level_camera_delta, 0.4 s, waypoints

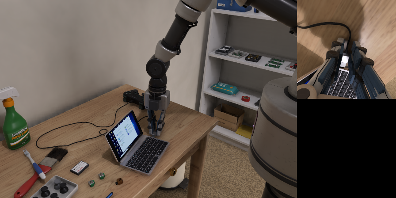R 38 577 834, 0 100 0, 95 0 -32, 16. Camera 1362, 1 48 88, 100 -1 0

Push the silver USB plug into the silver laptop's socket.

R498500496500500500493
